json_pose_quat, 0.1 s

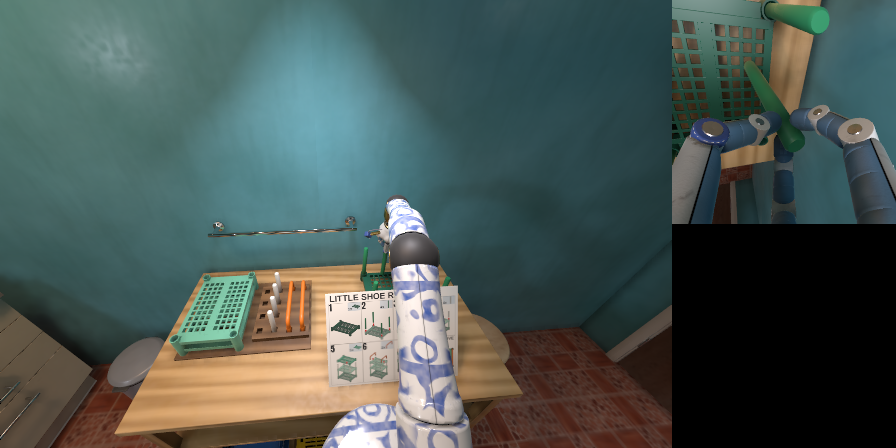R 730 -126 223, 31 -6 -95, 87 -39 31, 12, tips 0 -11 144, 13 7 145, -14 8 146. Base. Camera 29 144 826, 82 -7 -56, -8 -100 0
{"arm": {"position": [0.730, -0.126, 0.223], "rotation": [0.112, 0.826, 0.541, 0.112], "gripper": 0.012, "thumb": [0.000, -0.011, 0.144], "index": [0.013, 0.007, 0.145], "middle": [-0.014, 0.008, 0.146]}, "base": [0.000, 0.000, 0.000]}

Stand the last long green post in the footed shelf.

{"arm": {"position": [0.745, -0.156, 0.217], "rotation": [0.115, 0.838, 0.523, 0.109], "gripper": 0.010, "thumb": [0.000, 0.003, 0.136], "index": [-0.018, -0.005, 0.123], "middle": [0.016, -0.006, 0.123]}}
